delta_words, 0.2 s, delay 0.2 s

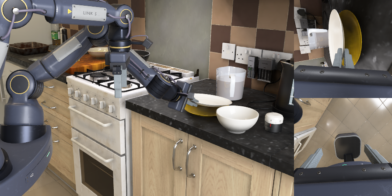R -83 295 1013, 0 100 0, -7 0 -100, 110. L 188 429 1265, 67 47 58, -35 88 -31, 5. Camera 1398, 0 31 95, 100 0 0

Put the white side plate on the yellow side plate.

R left 1 tipaway 0 L right 4 down 24 near 1 tipright 1 close 5
